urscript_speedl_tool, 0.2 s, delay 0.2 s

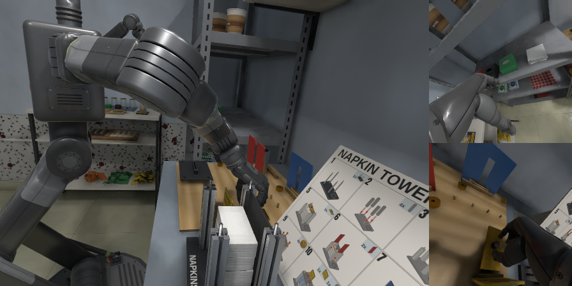R 137 356 575, 0 100 0, 99 0 -15, 17, tips 15 24 124, 15 70 125, 6 43 75, -10 40 66, -21 39 60. L -325 -1 1279, 0 100 0, -89 0 -46, 96, tips 15 12 123, 21 -106 124, 4 -106 125, -13 -107 122, -28 -104 102. Base. Camera 399, 3 30 95, 100 -9 0

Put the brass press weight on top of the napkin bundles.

speedl(in_tool([0.001, 0.001, 0.004, 0.00, 0.00, 0.00]), a=5) # right
rq_move(237) # right
set_thumb([0.001, 0.017, 0.000]) # right
set_index([0.001, -0.019, 0.001]) # right
set_middle([0.000, 0.000, 0.000]) # right
set_ring([0.000, 0.000, 0.000]) # right
set_little([0.000, 0.000, 0.000]) # right
speedl(in_tool([0.000, 0.000, 0.000, 0.00, 0.00, 0.00]), a=5) # left
rq_move(0) # left
set_thumb([0.000, 0.000, 0.000]) # left
set_index([0.000, 0.000, 0.000]) # left
set_middle([0.000, 0.000, 0.000]) # left
set_ring([0.000, 0.000, 0.000]) # left
set_little([0.000, 0.000, 0.000]) # left
set_base([0.000, 0.000, 0.00])
